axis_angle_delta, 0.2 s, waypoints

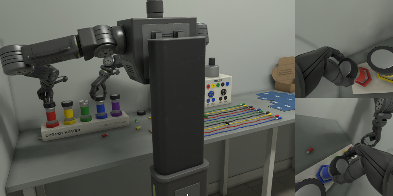R 488 147 184, 0 0 -100, -30 95 0, 52, tips 14 7 105, 20 72 106, 5 72 105, -9 36 47, -18 35 42. L 502 410 183, 0 0 -100, -95 -31 0, 52, tips 12 -6 105, 20 -71 105, 6 -71 105, -9 -36 47, -19 -35 43. Base. Camera -825 452 528, 88 -40 -27, -43 -90 -4

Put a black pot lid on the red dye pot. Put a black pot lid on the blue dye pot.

right position: 0.0 0.0 -0.3; rotation: -0.01 -0.01 -1.00 19.3; gripper: 3.8; thumb: 0.0 1.9 -0.2; index: -0.2 -1.0 -0.1; middle: 0.0 -0.9 -0.1; ring: 0.0 -0.1 0.0; little: 0.0 0.0 0.0
left position: 0.0 0.0 -0.3; rotation: 0.00 0.00 -1.00 20.3; gripper: 3.8; thumb: 0.1 -1.9 -0.2; index: -0.1 1.0 -0.1; middle: 0.0 0.8 -0.1; ring: 0.0 0.0 0.0; little: 0.0 0.0 0.0
base: 0.0 0.0 0.0
